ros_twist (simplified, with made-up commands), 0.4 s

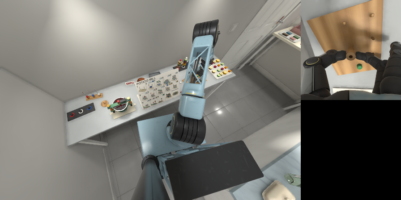R 620 -496 43, 0 0 -100, 98 19 0, 21, tips 0 -23 157, 30 113 167, 0 21 159, -30 111 168. Base. Camera 2 189 983, 44 -10 -89, -22 -97 0

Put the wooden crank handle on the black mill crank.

twist: {linear: {x: -0.001, y: 0.003, z: 0.223}, angular: {x: 0.02, y: -0.01, z: 0.00}}
gripper: {position: 0.005}
thumb: {thumb_x: 0.000, thumb_y: 0.001, thumb_z: 0.002}
index: {index_x: 0.000, index_y: -0.020, index_z: 0.010}
middle: {middle_x: 0.000, middle_y: -0.004, middle_z: 0.000}
ring: {ring_x: 0.000, ring_y: -0.019, ring_z: 0.011}
cmd_vel: {linear: {x: 0.000, y: 0.000}, angular: {z: 0.000}}
